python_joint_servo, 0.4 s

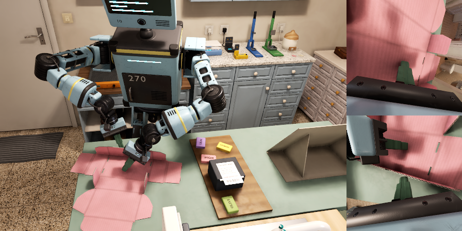R joints 118 30 -118 112 80 -46 60, 449 -57 64, 19 32 -93, 45 -87 -21, 0. L joints 101 22 -108 87 84 -32 72, 541 -16 17, 25 -55 -80, 0 -82 57, 0. Torso joints 477. Base. Camera 1316 277 870, -81 -9 -57, -12 99 2
right.servo_j([2.051, 0.523, -2.052, 1.961, 1.402, -0.803, 1.054])
right.gripper.move(0.000)
left.servo_j([1.755, 0.381, -1.891, 1.514, 1.467, -0.562, 1.251])
left.gripper.move(0.000)
torso.move(0.477)
base.move(0.000, 0.000, 0.000)

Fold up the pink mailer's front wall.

right.servo_j([1.977, 0.572, -1.992, 1.857, 1.574, -0.726, 0.889])
left.servo_j([1.739, 0.364, -1.902, 1.487, 1.468, -0.565, 1.240])
torso.move(0.476)
